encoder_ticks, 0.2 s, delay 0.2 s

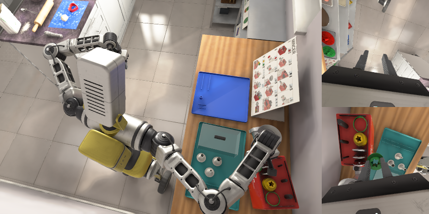R joints 58 124 -56 103 -84 100 -60, 158 -610 1142, -19 -17 -97, -68 73 0, 29. L joints 113 52 -98 114 -73 94 -103, 389 205 1125, 0 0 -100, -27 96 0, 40. Torso joints 480. Base. Camera -113 -379 2076, 34 25 -90, 43 -90 -9
2705,3462,1413,3215,1091,3186,1363,29,3336,2645,933,3342,1219,3116,872,40,480,0,0,2048

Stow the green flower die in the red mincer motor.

2710,3475,1337,3025,1060,3129,1153,19,3335,2645,932,3342,1218,3115,872,40,480,0,0,2048
